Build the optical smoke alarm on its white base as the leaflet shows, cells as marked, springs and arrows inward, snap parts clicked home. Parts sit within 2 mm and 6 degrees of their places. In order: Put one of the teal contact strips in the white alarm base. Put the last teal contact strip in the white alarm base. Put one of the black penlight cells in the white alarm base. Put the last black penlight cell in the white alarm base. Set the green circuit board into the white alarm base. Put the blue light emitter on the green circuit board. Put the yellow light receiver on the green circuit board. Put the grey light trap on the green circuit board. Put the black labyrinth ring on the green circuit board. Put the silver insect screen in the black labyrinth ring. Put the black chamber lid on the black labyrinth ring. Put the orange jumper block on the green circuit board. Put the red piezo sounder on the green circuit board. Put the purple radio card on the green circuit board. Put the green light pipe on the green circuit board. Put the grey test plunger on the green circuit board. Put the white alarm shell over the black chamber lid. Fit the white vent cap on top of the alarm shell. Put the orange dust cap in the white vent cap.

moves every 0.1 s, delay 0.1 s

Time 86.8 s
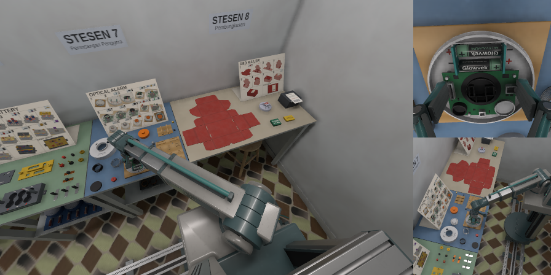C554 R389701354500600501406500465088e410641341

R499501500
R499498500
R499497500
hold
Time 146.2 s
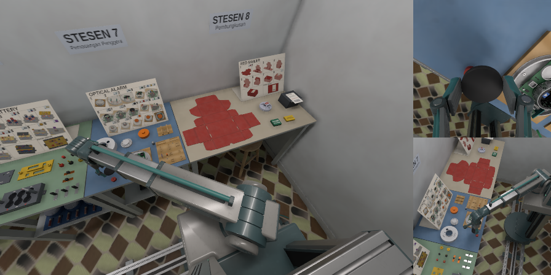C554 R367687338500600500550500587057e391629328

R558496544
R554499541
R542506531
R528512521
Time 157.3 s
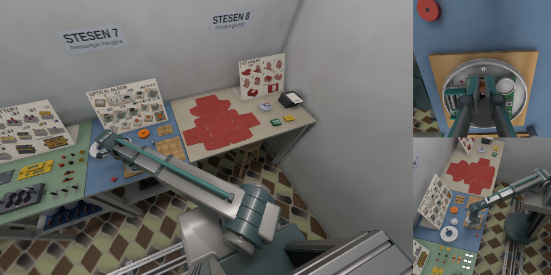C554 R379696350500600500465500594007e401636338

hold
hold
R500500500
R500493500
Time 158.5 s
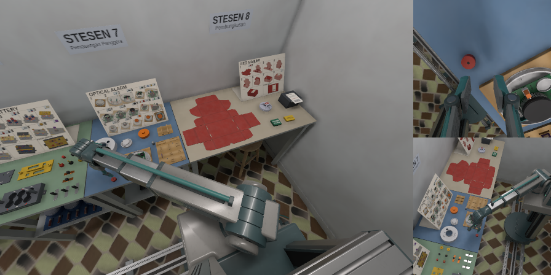C554 R364690329500600501526499597034e388632321

R493514491
R498507496
R499502499
hold
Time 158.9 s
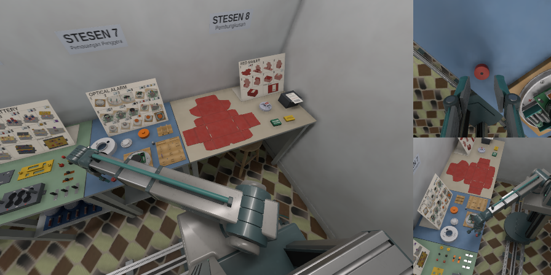C554 R362694327500600500534500594034e386635319

hold
hold
R500512500
R499522500
R499525500
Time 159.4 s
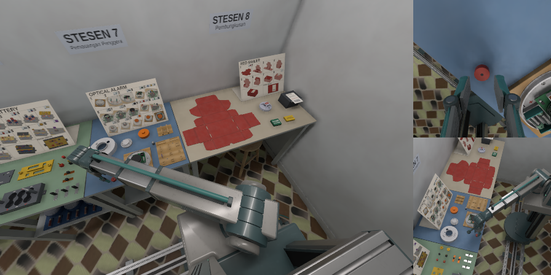C554 R362696327500600500534500594034e386636319

R499518500
R500509500
R500504500
R500502500
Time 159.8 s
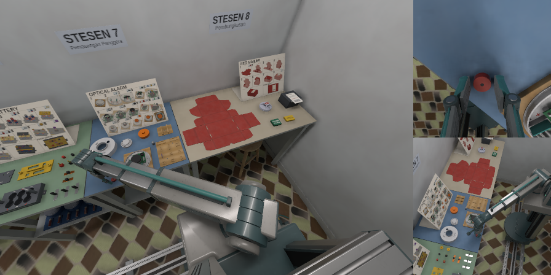C554 R362702327500600500534500594034e386642319

hold
R500500500500500500480
hold
hold
hold
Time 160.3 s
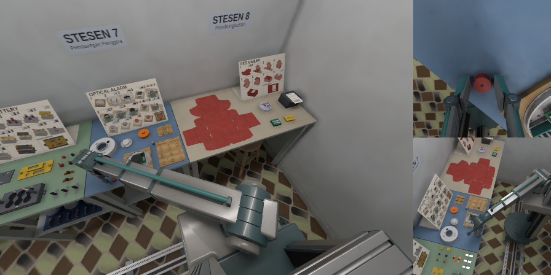C554 R362702327500600500534500594029e386642319

hold
hold
hold
hold
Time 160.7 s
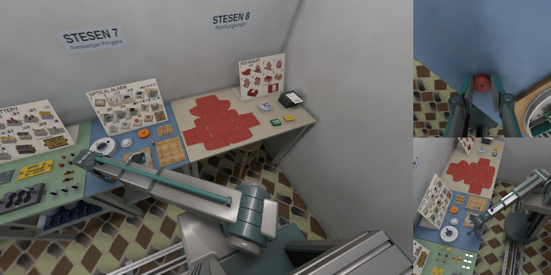C554 R362702327500600500534500594025e386642319

R500485500
R501470502
R508457515500502500500
R516457530500505500500
R525468548500508500500
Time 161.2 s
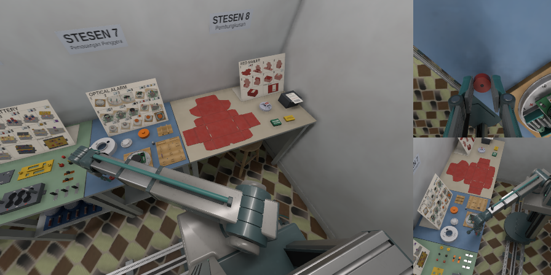C554 R363692330500600500535500594025e388632323

R531481560500509500500
R534493566501510500500
R533501564501510499500
R525512547501508499500
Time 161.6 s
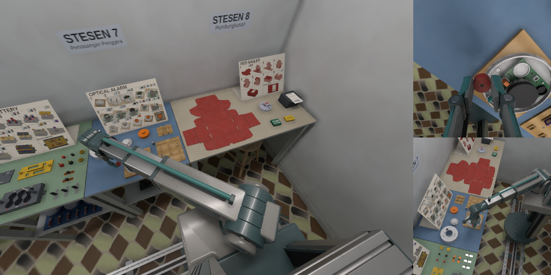C554 R372685346499600499543501590025e395628336

R515520528
R506521512
R502516505
R501510502
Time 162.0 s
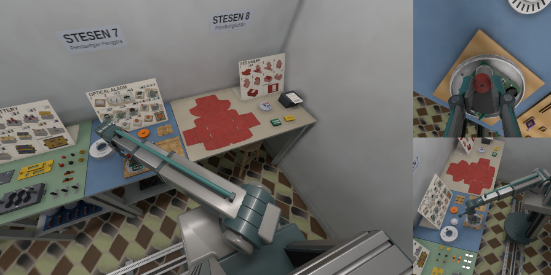C554 R379691359500600500549500587025e400633346

R500505500
hold
hold
R500500500
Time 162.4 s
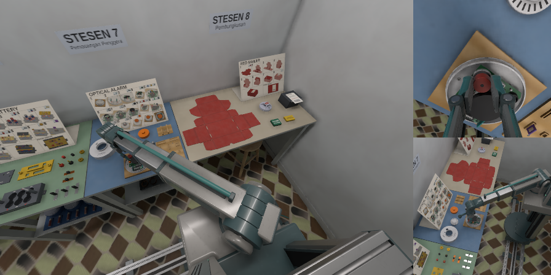C554 R379693359500600500549500587025e400634346

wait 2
R500502500501500499500
R500504500502500498500
R500506500
R500506500
R500505500499500501500
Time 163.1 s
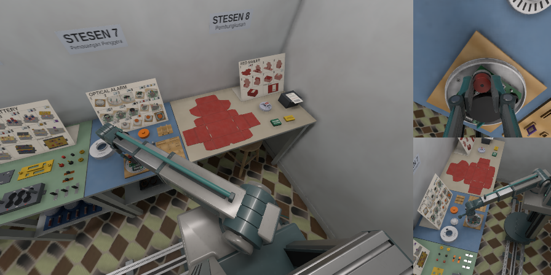C554 R379694359502600502549497587025e399636346

R500504500498500502500
R500502500
hold
hold
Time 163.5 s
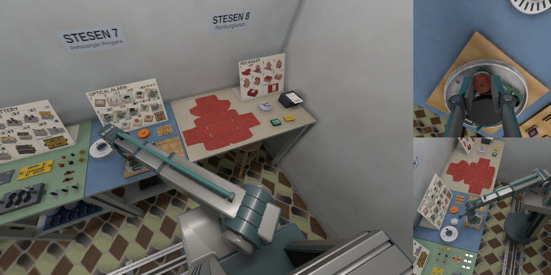C554 R379695359500600500549500587025e400636346

R500504500
R500507500
R500509500
R500511500
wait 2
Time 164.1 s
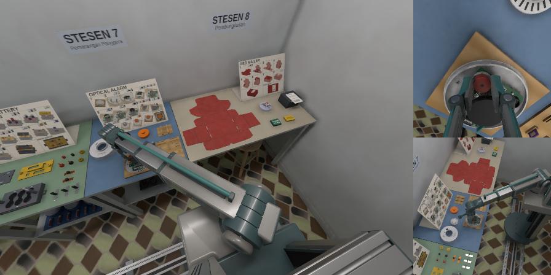C554 R378696360500600500549500587025e399637347

R499507499
R499504499
R499501499
R500499500
R500498500
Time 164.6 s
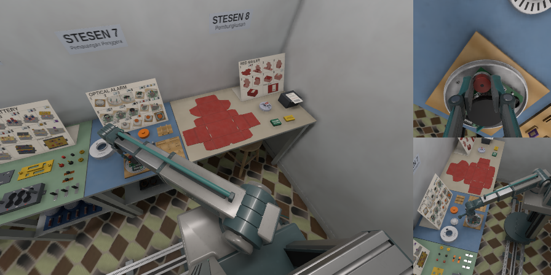C554 R379695359500600500549500587025e400636346

hold
hold
R499498499500500500510
R499498499500500500506
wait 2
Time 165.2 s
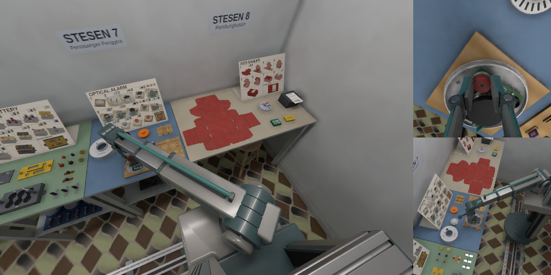C554 R379695359500600500549500587030e400636346

hold
hold
R501494500
R501483500
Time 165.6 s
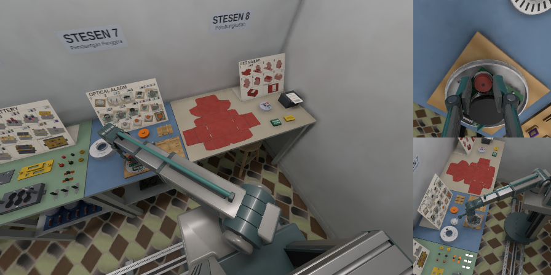C554 R379695359500600500549500587031e400635346

R511476502500495500500
R528475504500485500500
R547483506500475500500
R560491507500468500500
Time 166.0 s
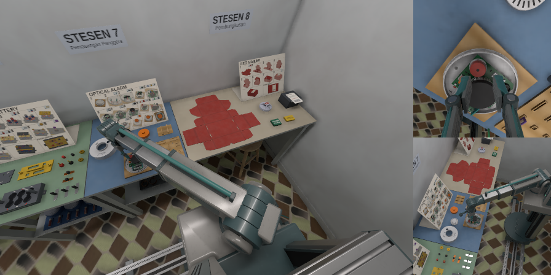C554 R386687360500600500537500593031e407629347

R567497507500464500500
R569500507500463500500
R568503508500463500500
R566505508500465499500
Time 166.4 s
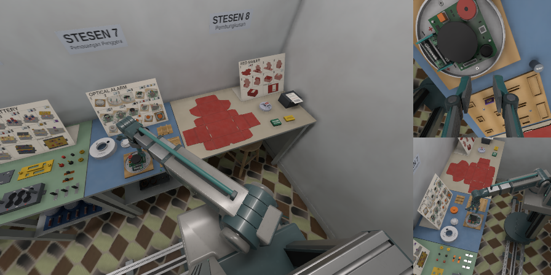C554 R409686363499600500495500600031e429628347

R555509507500470499500
R540513504501478499500
R523513502501486500500
R511510501
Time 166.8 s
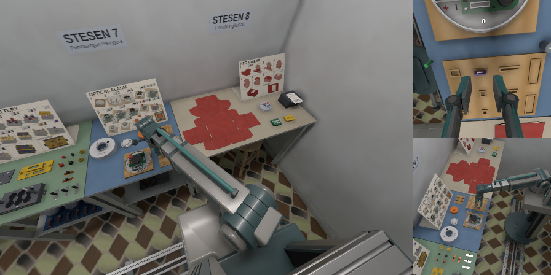C554 R425690365500600500466500594031e443631348

hold
hold
hold
R500509500
R500518499500501500500
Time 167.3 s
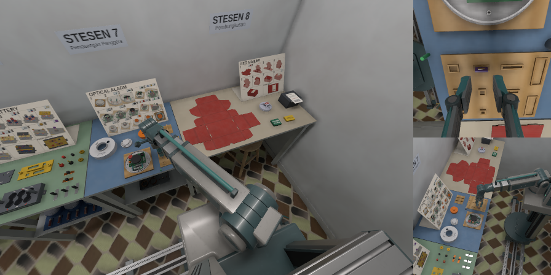C554 R426691365500600500464499593031e444633348

R500523499
R500521499
R500515500
R500511500
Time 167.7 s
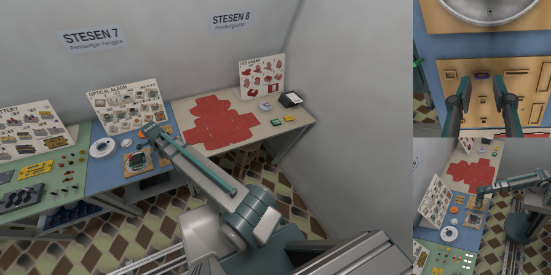C554 R426698365500600500465500594031e444639347

hold
hold
hold
R500500500500500500479
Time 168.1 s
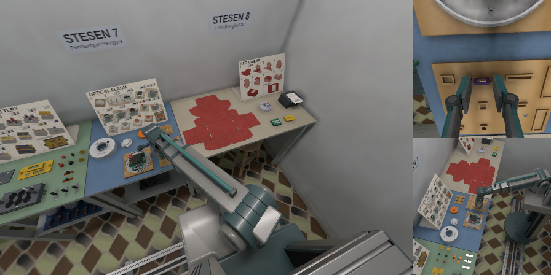C554 R426700365500600500465499594031e444640348

hold
hold
hold
hold
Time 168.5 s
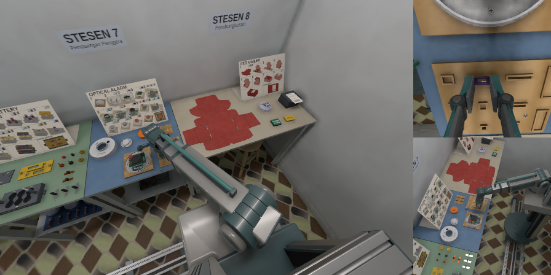C554 R426700365500600500465499594021e444640348

hold
hold
hold
R500484500
R497469499
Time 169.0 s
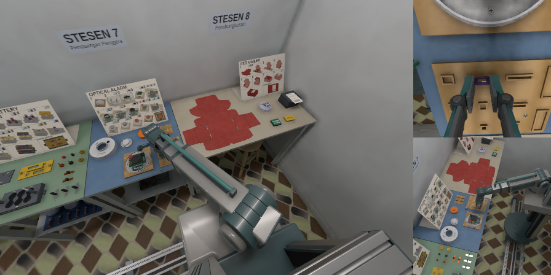C554 R426699365500600500465500594021e444639347

R480460495
R461463489
R442476485
R435489483
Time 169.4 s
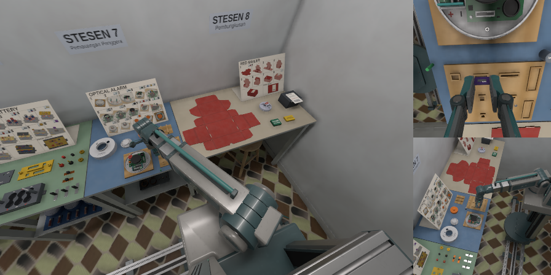C554 R415687362500600501465499594021e435629346

R446505486499500500500
R463515490
R482518495
R493515498
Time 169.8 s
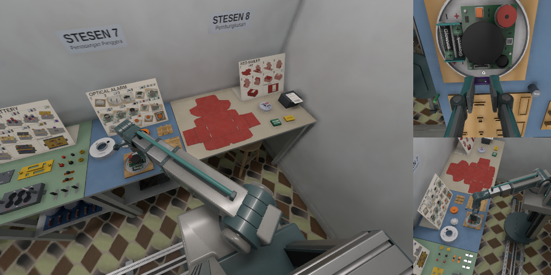C554 R401689358500600500465500594021e422630344

R498510500
R500505500
hold
hold
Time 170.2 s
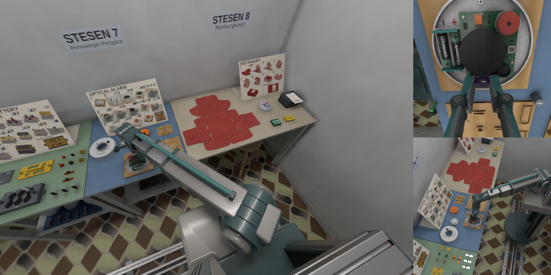C554 R400693358500600500465500594021e420634344

hold
R500503500
R500506500499500500500
R500508500
R500508500500500500500
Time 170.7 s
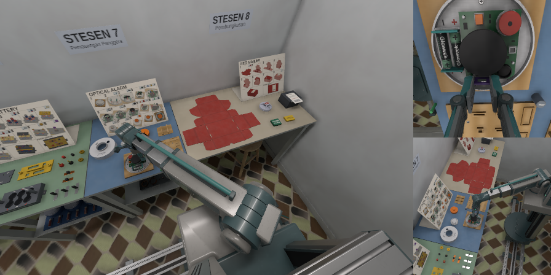C554 R400694358500600499465501594021e420635344

R500505500501500500500
R500503500
hold
hold
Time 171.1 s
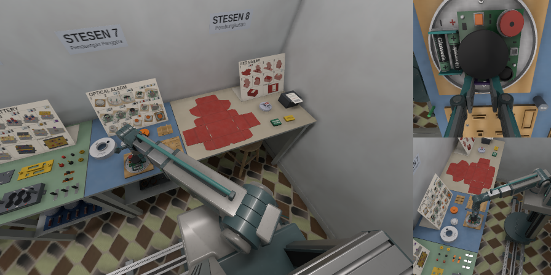C554 R400695358500600500465500594021e420636344

R500501500500500500510
R500501500500500500506
hold
hold
hold
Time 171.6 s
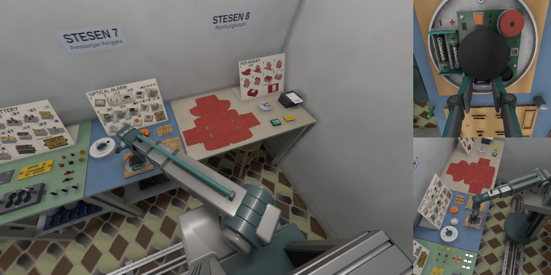C554 R400696358500600500465500594027e421636344

hold
R500493500
R500481500
R508474495500509500500
R521476486500525500500
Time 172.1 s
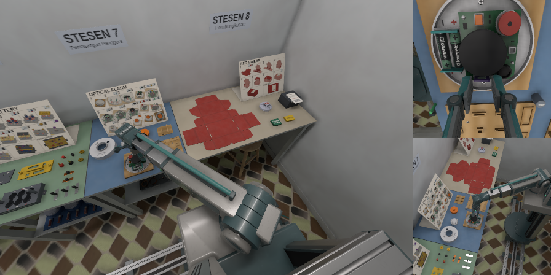C554 R400691358500600500467500594027e421632343

R534484478500540500487
R542493472500548500500
R545499471500551500500
R545503471500552500500
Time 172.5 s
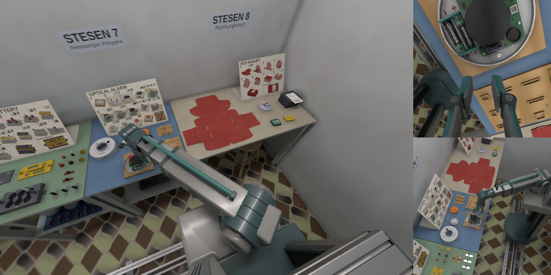C554 R413687349500600500517500599021e434629335

R540507474500547500500
R531512480499538500500
R520512487499525499500
R511508493499513499500
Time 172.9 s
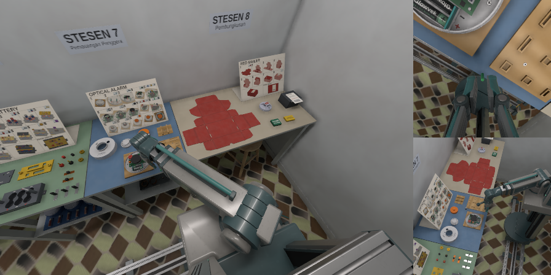C554 R424690342500600500558500582014e444630328

R504504497500505500500
hold
hold
R500500500
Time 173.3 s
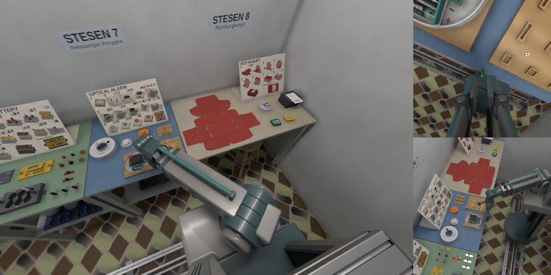C554 R426691341500600500564500577014e446632327

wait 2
R500509500
R500518500
R500523500
R500520501
R500515500
